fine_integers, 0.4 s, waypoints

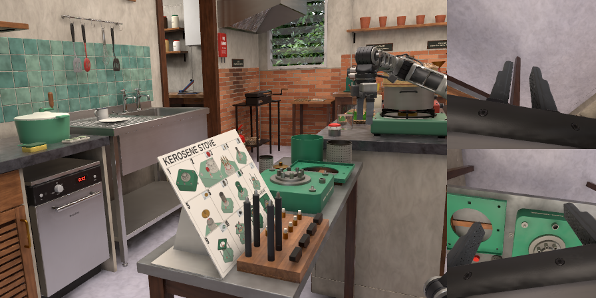R 402 -233 1028, 0 0 -100, 0 100 0, 110. L 317 312 995, 0 0 -100, 0 100 0, 24. Base. Camera 753 1115 1207, 10 -97 -20, -99 -9 -4
40208,-23264,102849,-4,31413,-9,11000,31711,31225,99496,10,-31404,37,2444,0,0,0

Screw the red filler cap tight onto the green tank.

40196,-23399,102833,0,31422,4,11000,31851,31118,99485,11,-31392,25,2444,2101,-180,-1502
